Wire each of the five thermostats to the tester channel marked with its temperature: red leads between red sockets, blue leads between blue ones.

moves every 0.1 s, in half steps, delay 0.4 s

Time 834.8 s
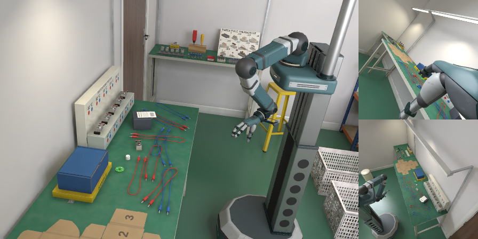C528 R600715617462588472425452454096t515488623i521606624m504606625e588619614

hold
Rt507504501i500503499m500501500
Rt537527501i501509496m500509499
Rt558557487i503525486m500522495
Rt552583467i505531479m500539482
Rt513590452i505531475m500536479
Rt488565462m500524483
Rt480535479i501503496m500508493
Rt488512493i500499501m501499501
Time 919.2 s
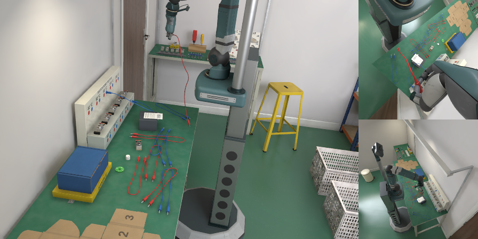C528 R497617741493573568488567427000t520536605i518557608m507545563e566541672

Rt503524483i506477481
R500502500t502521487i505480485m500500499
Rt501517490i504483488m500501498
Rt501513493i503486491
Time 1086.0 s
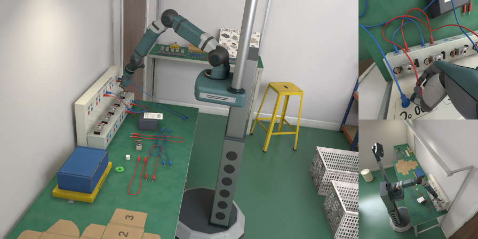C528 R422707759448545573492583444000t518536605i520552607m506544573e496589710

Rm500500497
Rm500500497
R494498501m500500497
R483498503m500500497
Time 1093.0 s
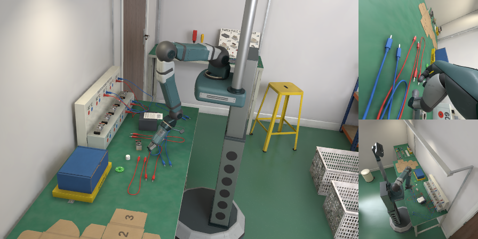C528 R483745622461590519457500410013t517527606i517567608m506543574e494611626

R511550498500498500500
R506540499
R502522499
hold
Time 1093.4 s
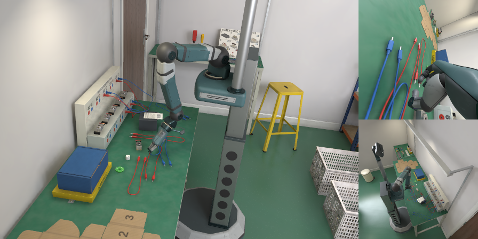C528 R484747620460590518458500409013t517527606i517567608m506543574e495613625

hold
Rt500503499i500497499m500500499
Rt501507498i501493498m500500497
R502502499t501510496i502490496
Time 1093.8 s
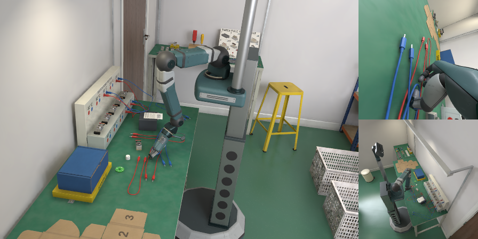C528 R485755620460590517459499409013t517527606i517567607m506543574e495621624

R503488493502498499500t501509497m500500497
R504476483499496498500t501507498i501494498m500500497
R503478470500492500500t501505499i501496500m500500497
R503488458503486501500t500496504i499501505m500500504
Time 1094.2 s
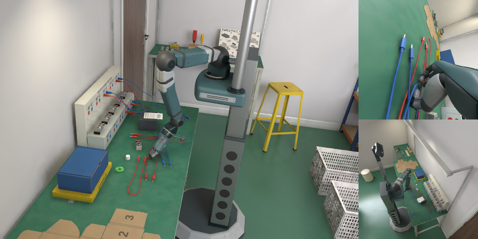C528 R485755620460590517459499409010t517529605i518564606m506543573e495622624

R500496451504484502500t499498503i499500504
R497496450502484503500t499500503i499499503
R498498452502484503500t499503501i500496501
R500498451504484502500t500504500i501495500
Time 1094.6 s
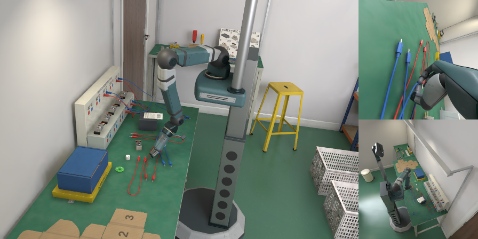C528 R486752616460590516462500407000t518539603i519556604m506543569e497618622

R500498458504488502500t500505500i501495500
R501498478501494502500i501495499
Rt500505499i501494498
Rt500503497i500496497
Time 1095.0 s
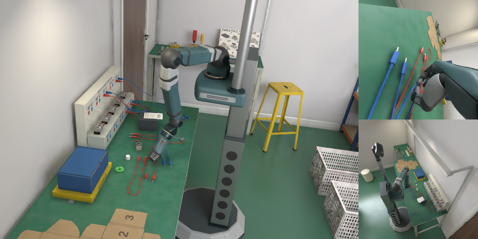C528 R486751607456589514473501404000t517537607i519555608m506543574e501616617

R500500500t501508495i501492494m500500497
R500500496500498500500t501512493i502488492
R499498479501494502500t502513493i503488492m500500497
R498498463502490503500m500500497
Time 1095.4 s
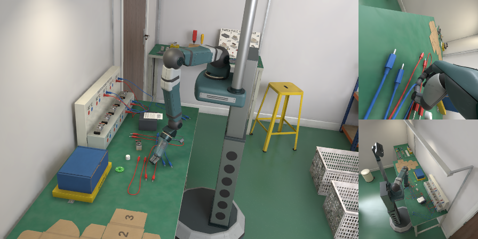C528 R485751601454588513478502402000t518539608i519553610m506543574e503615615

R499498453504488502500m500500497
R499498453504488502500m500500497
R499496453502488503500m500500497
R499496453502488503500m500500497
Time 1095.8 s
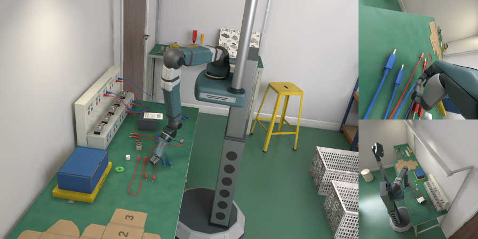C528 R485751600454588512480503402000t517539607i519552609m507543571e504615614

R500496455504488502500m500500497
R501498460504488502500m500500497
R502500477
R502500492m500501498
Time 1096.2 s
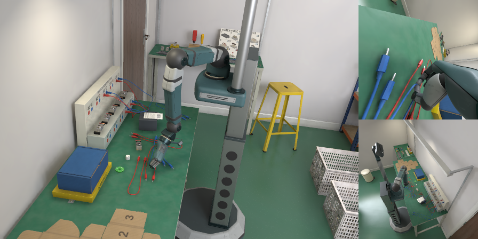C528 R485751590451587510488504401000t517539607i519552609m507543568e507614611

hold
hold
R500472504497508492500m500501499
R501444509498516485500
